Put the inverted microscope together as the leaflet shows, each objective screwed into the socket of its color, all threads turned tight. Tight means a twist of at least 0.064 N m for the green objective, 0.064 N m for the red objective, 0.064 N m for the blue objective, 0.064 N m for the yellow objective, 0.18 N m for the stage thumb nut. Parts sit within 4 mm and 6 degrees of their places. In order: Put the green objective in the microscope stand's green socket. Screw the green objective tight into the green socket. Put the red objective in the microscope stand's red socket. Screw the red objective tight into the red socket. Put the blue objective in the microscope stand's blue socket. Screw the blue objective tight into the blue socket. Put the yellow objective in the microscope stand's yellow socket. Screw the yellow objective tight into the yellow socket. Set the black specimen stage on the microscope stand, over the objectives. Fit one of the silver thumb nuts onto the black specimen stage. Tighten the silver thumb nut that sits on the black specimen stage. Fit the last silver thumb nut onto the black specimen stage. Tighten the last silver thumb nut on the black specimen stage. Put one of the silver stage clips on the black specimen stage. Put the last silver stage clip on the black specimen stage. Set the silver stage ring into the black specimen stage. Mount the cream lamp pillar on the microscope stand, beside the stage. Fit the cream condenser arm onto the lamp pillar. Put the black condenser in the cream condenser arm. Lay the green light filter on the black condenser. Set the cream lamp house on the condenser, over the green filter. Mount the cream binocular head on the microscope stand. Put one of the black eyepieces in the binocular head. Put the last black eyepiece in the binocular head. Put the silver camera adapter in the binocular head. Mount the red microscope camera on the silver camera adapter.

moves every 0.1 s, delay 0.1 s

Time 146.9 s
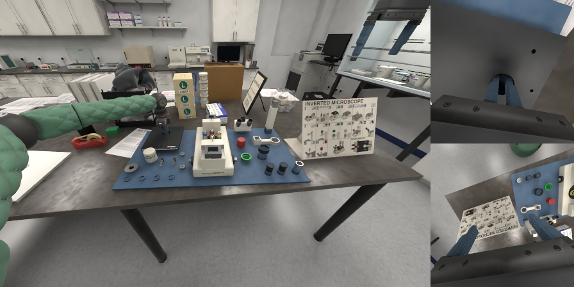C537 R627513384500600500400500498110e662474262 L424625437500600500496500600015e351554333 E499536

hold
hold
L500498499
L501495499
L503490498
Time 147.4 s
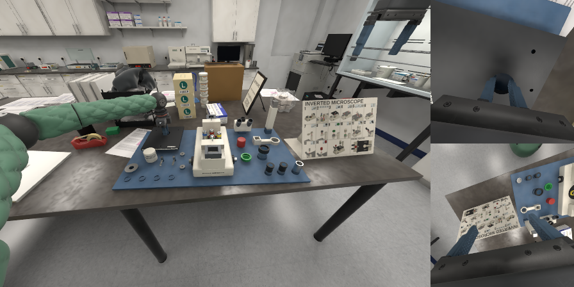C537 R627513384500600500400500498110e662474262 L424625437500600500496500600027e351554333 E499536

L509480495e508491506
L517468492
L528458488
L536454486
L540454485
